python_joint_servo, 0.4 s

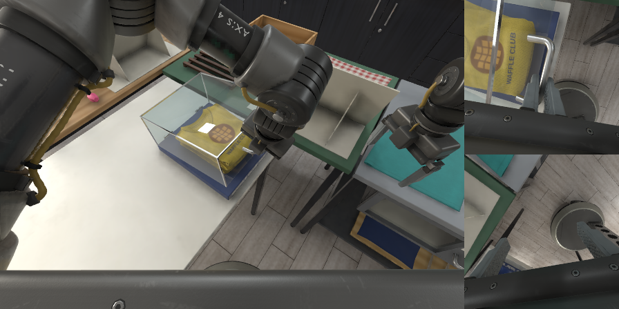R joints 125 57 -123 134 -75 11 59, 386 -364 201, 0 0 -100, -97 -25 0, 108. L joints 114 -18 -114 101 -67 0 -11, 453 -74 161, 33 4 -94, -59 -77 -24, 10. Torso joints 734. Base. Head 0 56. Camera 121 0 618, 56 0 -83, 0 -100 0
right.servo_j([2.179, 0.994, -2.141, 2.340, -1.314, 0.198, 1.027])
right.gripper.move(0.108)
left.servo_j([1.985, -0.322, -1.984, 1.767, -1.162, 0.008, -0.185])
left.gripper.move(0.010)
torso.move(0.734)
base.move(0.000, 0.000, 0.000)
head.move(-0.002, 0.977)

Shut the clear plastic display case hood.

right.servo_j([2.179, 0.993, -2.141, 2.341, -1.314, 0.199, 1.029])
left.servo_j([1.965, -0.332, -1.995, 1.764, -1.157, -0.006, -0.184])
left.gripper.move(0.007)
head.move(-0.004, 0.976)
